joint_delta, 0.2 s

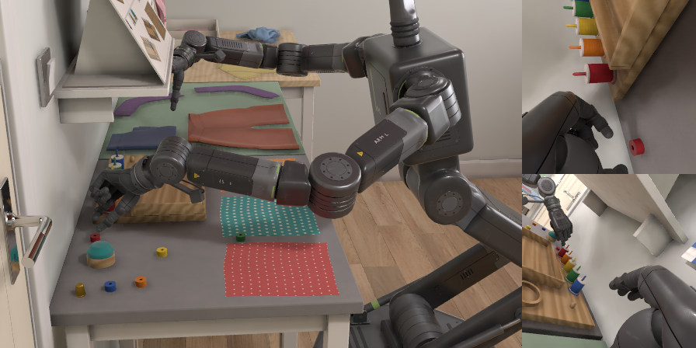R joints 80 54 -55 72 132 -57 -63, 641 -259 909, 27 50 -82, 39 72 57, 96, tips 15 -12 123, 21 106 124, 4 106 125, -13 107 122, -28 104 102. L joints 80 40 -56 62 83 -45 -79, 764 298 824, 67 21 -71, -29 96 0, 20, tips 15 -22 124, 15 -72 125, 6 -43 74, -10 -40 66, -21 -39 60. Torso joints 156. Base. Camera 580 1683 1478, -9 -92 -38, -99 10 0

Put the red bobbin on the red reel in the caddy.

R500500500501500500500500t500500500 L497484503471506509476501t500500500i500500501m499500500r500500500l500500500 B500500500
